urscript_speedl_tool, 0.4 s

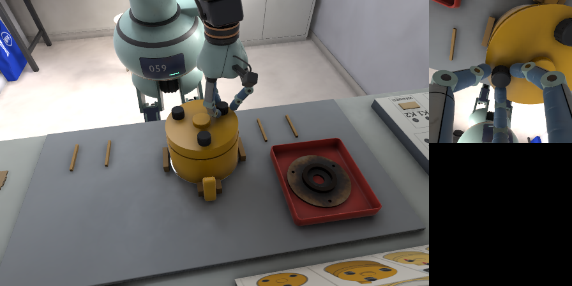R 8 374 446, 1 100 -1, -100 1 1, 29, tips 0 -23 146, 20 12 147, -20 11 147. Base. Camera 518, -2 74 67, 100 2 0

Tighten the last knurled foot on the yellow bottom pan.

speedl(in_tool([0.002, 0.001, 0.000, 0.00, 0.00, -2.09]), a=5)
rq_move(200)
set_thumb([0.000, 0.000, 0.000])
set_index([0.000, 0.000, 0.000])
set_middle([0.000, 0.000, 0.000])
set_base([0.000, 0.000, 0.000])
